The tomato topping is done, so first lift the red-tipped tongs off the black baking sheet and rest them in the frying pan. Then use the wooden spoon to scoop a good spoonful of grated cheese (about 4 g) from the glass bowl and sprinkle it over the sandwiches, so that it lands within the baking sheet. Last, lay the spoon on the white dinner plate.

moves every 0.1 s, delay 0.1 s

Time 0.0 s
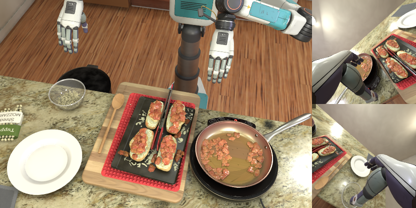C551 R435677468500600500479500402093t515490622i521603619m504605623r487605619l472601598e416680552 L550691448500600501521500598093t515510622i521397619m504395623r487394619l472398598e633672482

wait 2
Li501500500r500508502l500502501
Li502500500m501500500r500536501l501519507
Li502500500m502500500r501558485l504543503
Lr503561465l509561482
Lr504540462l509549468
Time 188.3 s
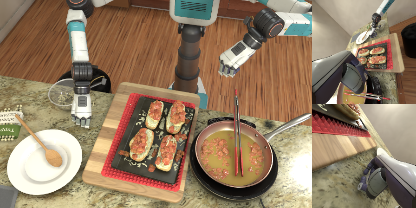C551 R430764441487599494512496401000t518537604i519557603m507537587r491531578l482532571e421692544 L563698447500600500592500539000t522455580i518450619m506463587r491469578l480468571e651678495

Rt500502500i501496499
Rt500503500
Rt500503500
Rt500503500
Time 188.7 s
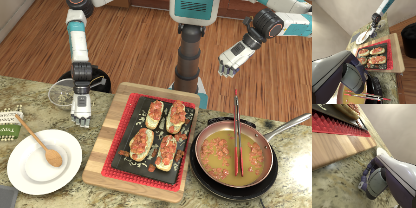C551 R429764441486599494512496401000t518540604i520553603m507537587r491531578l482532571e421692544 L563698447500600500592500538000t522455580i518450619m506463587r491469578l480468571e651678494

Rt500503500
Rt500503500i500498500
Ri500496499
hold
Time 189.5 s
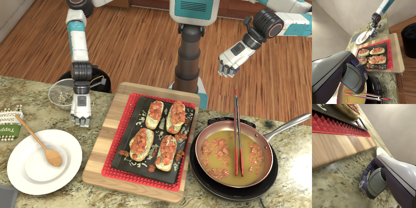C551 R429764441486599494512496401000t517542605i520552603m507537587r491531578l482532571e421692544 L563698447500600500592500538000t522455580i518450619m506463587r491469578l480468571e651678494

R501497500t501501497i501496497m500498497r500499497l501500498
R500494500t501502497m500498496r500499496l501499496
R500492501m500498496r500499496l501499496
R500490501m500498496r500499496l501499496 L500499501
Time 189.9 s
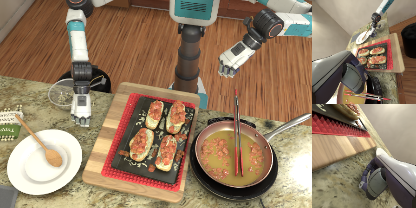C551 R429762441486599494512496401000t517540604i520550602m507535584r492530576l482532568e421691545 L563698447500600500592500538000t522455580i518450619m506463587r491469578l480468571e651678494

R500491500i500500499m500498496r500499496l501500496
R501491499t501502499m500499496r500499496 L501500499
R501492499r500500497
R501495500m500500498r500500497l501500500
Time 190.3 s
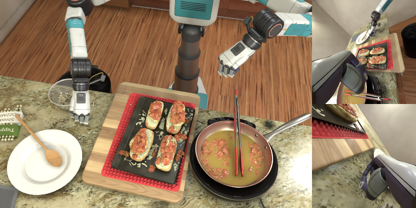C551 R430758441486599494512496401000t517540604i520551601m507533579r492529571l483531563e420690545 L563698447500600500592500539000t522455580i518450619m506463587r491469578l480468571e651678494

Rr500500498
hold
R499499501
R499499502500502500500t500501499i500501500r500500499
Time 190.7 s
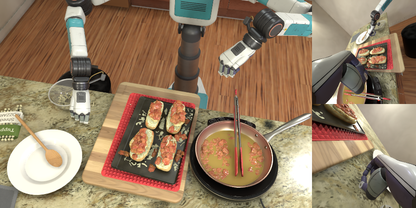C551 R430758440486599494512496401000t517540604i520551601m507533578r492529571l483531563e420690545 L563698447500600500592500539000t522455580i518450619m506463587r491469578l480468571e651678494

R500500501500507499500t500497501i499506502m500501503r500501502l500500502
R501501500500513499500t499491501i498514503r500501503l500501506
R501501500500516499500t500489499i497517503m500501503r499502505l499501505
R501501500500517499500t500489501i498513502m500501503r499501503l499501504
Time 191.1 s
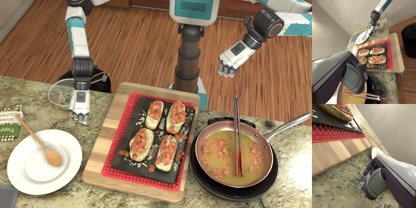C551 R430758441487599496498496400000t517535604i519560604m507534581r492530573l483531566e421691545 L563698447500600500592500539000t522455580i518450619m506463587r491469578l480468571e651678494

R501500500500518500500m500501503r499501503
R500499500500518500500t500496500m500501503r500500502l500501502
R500500500500518499500m499501503
R501501500500518499500m499501503l501500502
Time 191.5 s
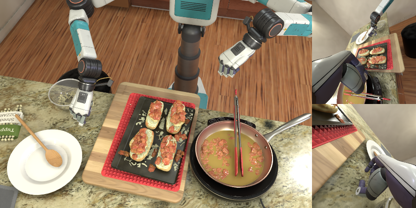C551 R430758441487599500471496404012t517526604i517570605m507535584r491531577l482532569e423693542 L563698447500600500592500539000t522455580i518450619m506463587r491469578l480468571e651678494

R501501500500518500500e506501490
R501500500500518500500
R500499501500518499500l500500501 L501499501
R501501500500517499500
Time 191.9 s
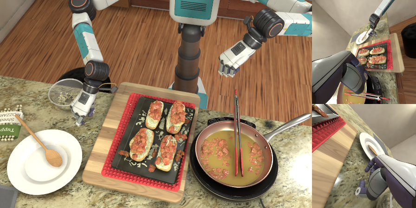C551 R430758441489599503446496416012t517526604i517570605m506536586r491531578l482532570e426694537 L563698448500600500592500539000t522455580i518450619m506463587r491469578l480468571e652678495

R499501500500517500500 L499500499
R500500501500518500500
R500500501500518499500
R501500500500517499500
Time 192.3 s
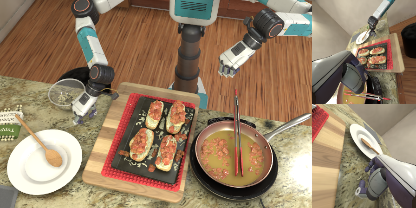C551 R430759441491599505425497434012t517526604i517570605m506536586r491531578l482532570e429696533 L563698447500600500592500538000t522455580i518450619m506463587r491469578l480468571e651678495

R501501500500517499500
R501500500500517500500
R501500500500514500500e509499487
R501500499500510500500
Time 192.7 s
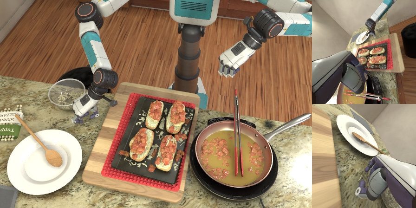C551 R431759441494600507410498456012t517526604i517570605m506536586r491531578l482532570e434697527 L563698447500600500592500539000t522455580i518450619m506463587r491469578l480468571e651678495

R500499500500505500500
hold
hold
hold
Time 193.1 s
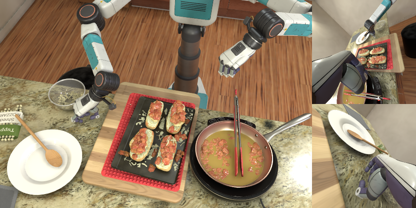C551 R431759441495600507407498462012t517526604i517570605m506536586r491531578l482532570e435697526 L563698447500600500592500539000t522455580i518450619m506463587r491469578l480468571e651678495

R499504501
R498507501
R499507501
R500506501
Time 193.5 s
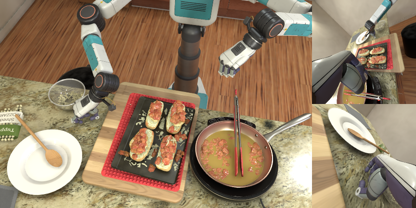C551 R430762441495600507407498462012t517526604i517570605m506536586r491531578l482532570e435698526 L563698447500600500592500539000t522455580i518450619m506463587r491469578l480468571e652678495

R500505501
R500503501 L500499501
R500502500
R501502499
